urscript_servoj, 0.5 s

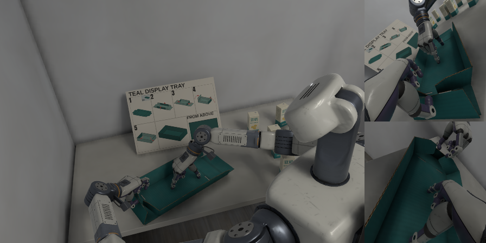R joints 60 13 -61 62 78 -63 -42, 625 18 11, 1 1 -100, 22 98 1, 75, tips 15 -15 121, 16 105 124, 6 44 74, -10 40 66, -21 39 60. L joints 58 41 -58 62 118 -63 -75, 642 211 54, 10 -32 -94, -26 91 -33, 29, tips 17 -17 107, 16 -80 109, 6 -44 74, -10 -40 66, -21 -39 59. Torso joints 640. Base. Camera -223 536 987, 70 -45 -56, -60 -80 -11
servoj([1.0406, 0.2264, -1.0683, 1.0846, 1.3623, -1.1026, -0.7360]) # right
rq_move(57) # right
set_thumb([0.015, -0.015, 0.121]) # right
set_index([0.016, 0.105, 0.124]) # right
set_middle([0.006, 0.044, 0.074]) # right
set_ring([-0.010, 0.040, 0.066]) # right
set_little([-0.021, 0.039, 0.060]) # right
servoj([1.0079, 0.7208, -1.0128, 1.0873, 2.0634, -1.0949, -1.3020]) # left
rq_move(177) # left
set_thumb([0.017, -0.017, 0.107]) # left
set_index([0.016, -0.080, 0.109]) # left
set_middle([0.006, -0.044, 0.074]) # left
set_ring([-0.010, -0.040, 0.066]) # left
set_little([-0.021, -0.039, 0.059]) # left
set_torso([0.640])
set_base([0.000, 0.000, 0.0000])

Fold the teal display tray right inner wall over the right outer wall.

servoj([1.0183, 0.2150, -1.0721, 1.0406, 1.3726, -1.0912, -0.7840]) # right
rq_move(96) # right
set_thumb([0.014, -0.008, 0.123]) # right
set_index([0.018, 0.091, 0.127]) # right
set_ring([-0.010, 0.040, 0.067]) # right
servoj([0.9645, 0.7194, -0.9330, 1.0150, 2.1444, -1.1510, -1.4074]) # left
rq_move(166) # left
set_thumb([0.016, -0.014, 0.109]) # left
set_index([0.016, -0.079, 0.109]) # left
set_ring([-0.010, -0.040, 0.067]) # left
set_little([-0.021, -0.039, 0.060]) # left
set_torso([0.639])
set_base([0.000, 0.000, 0.0004])
